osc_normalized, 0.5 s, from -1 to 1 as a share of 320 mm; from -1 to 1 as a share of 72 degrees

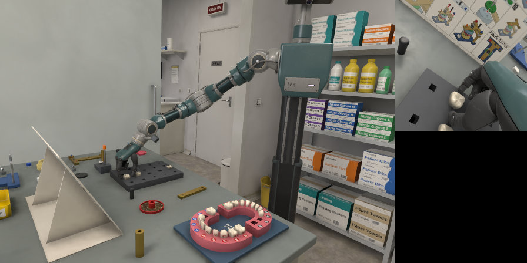R 419 -636 42, 0 -1 -100, 87 -49 1, 23, tips 15 20 125, 15 73 126, 6 43 74, -10 40 66, -21 39 60. Base. Camera 1257 -6 459, -92 -34 -21, -36 93 4

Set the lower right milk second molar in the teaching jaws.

[-0.001, 0.000, -0.004, 0.000, 0.000, 0.000, 0.78, 0.001, 0.038, -0.003, 0.004, -0.041, -0.005, 0.000, -0.001, -0.003, 0.000, 0.000, 0.000, -0.001, 0.003, -0.007, 0.000, 0.000, 0.000]
